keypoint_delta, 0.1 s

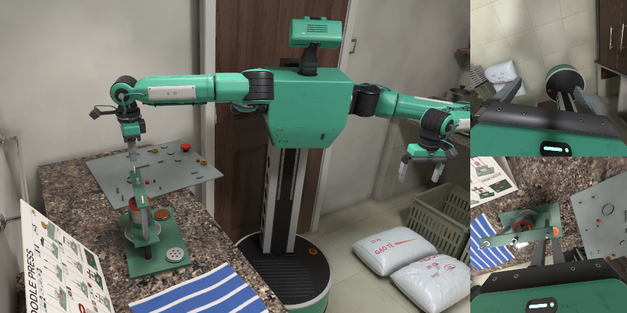R -297 538 983, 0 100 1, -36 -1 93, 15. L 642 626 1045, 0 100 0, -100 0 -7, 110. Base. Camera 814, 2 47 88, 100 -3 0

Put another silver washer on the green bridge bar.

R501506498500500503503500495 L499500500501500500501500500
